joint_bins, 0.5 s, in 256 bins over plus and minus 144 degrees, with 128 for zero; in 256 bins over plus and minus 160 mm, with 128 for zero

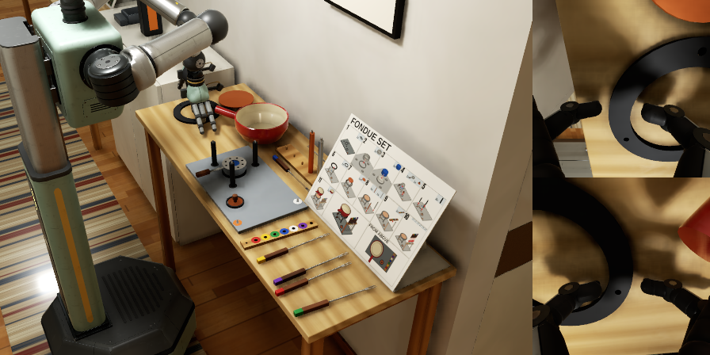R joints 99 -14 -120 84 -58 12 -75, 445 128 13, 0 1 -100, -10 -99 -1, 39, tips 0 -29 129, 23 102 129, 0 28 130, -23 102 129. L joints 103 45 -127 107 -61 1 -126, 489 273 12, 0 0 -100, -9 -100 0, 40, tips 0 30 129, 23 -101 131, 0 -28 131, -23 -103 129. Torso joints 722. Base. Camera -280 -1655 1135, 40 71 -59, 87 -49 -1

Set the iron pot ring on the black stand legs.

126 128 128 127 127 127 127 80 128 128 128 128 128 128 128 128 128 128 128 128 127 128 128 127 129 127 128 81 128 128 128 128 128 128 128 128 128 128 128 128 129 128 128 128
